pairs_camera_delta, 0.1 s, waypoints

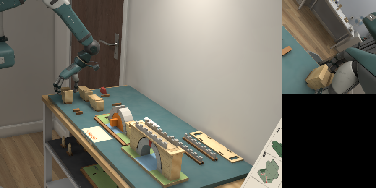R -347 -14 1859, -15 88 46, -86 12 -50, 61, tips 15 9 124, 21 85 125, 4 85 125. Base. Camera 732, 7 -94 -35

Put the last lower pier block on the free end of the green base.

position x=-1 y=+8 z=+3 rotation rx=+0.0 ry=+0.5 rz=+0.0 grip=-5 thumb thumb_x=+0 thumb_y=+5 thumb_z=+0 index index_x=+0 index_y=-5 index_z=+0 middle middle_x=+0 middle_y=-5 middle_z=+0 | base forward=+0 left=+0 turn_left=+0.0
